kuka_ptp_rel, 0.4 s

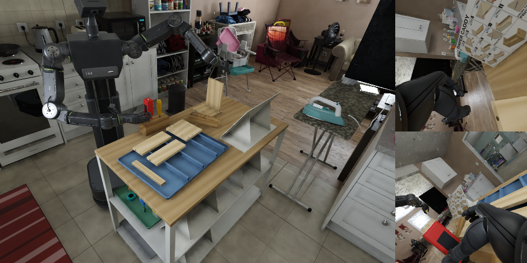R joints 28 16 -60 91 118 -31 4, 377 167 977, -58 82 0, 82 58 0, 81, tips 13 -10 103, 18 89 104, 3 89 105, -10 90 102, -23 86 87. L joints 5 120 -41 90 57 -55 55, 303 759 1114, -45 47 -76, -64 -76 -9, 11, tips 12 -23 104, 13 -56 105, 6 -36 62, -8 -34 56, -18 -33 50. Torso joints 782. Base. Camera 1511 -101 1646, -71 41 -57, 45 89 7

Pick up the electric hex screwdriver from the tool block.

R: PTP_REL {A1 -0.70, A2 -4.50, A3 -4.12, A4 -0.19, A5 -4.22, A6 5.40, A7 2.06}
L: GRIP(11.3)
